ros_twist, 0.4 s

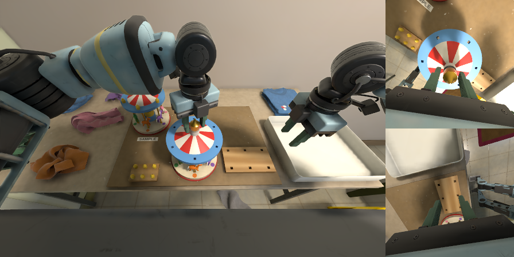R 403 -299 214, 0 0 -100, -100 -1 0, 43. L 427 -6 235, -1 -1 -100, 43 -90 1, 42. Base. Head 0 51. Camera 176 0 535, 62 0 -78, 0 -100 0

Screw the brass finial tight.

right_twist: {linear: {x: 0.000, y: 0.000, z: 0.000}, angular: {x: 0.00, y: 0.00, z: 0.00}}
right_gripper: {position: 0.043}
left_twist: {linear: {x: 0.000, y: 0.000, z: 0.002}, angular: {x: 0.02, y: 0.03, z: 2.15}}
left_gripper: {position: 0.042}
cmd_vel: {linear: {x: 0.000, y: 0.000}, angular: {z: 0.000}}
head: {pan: 0.00, tilt: 0.00}
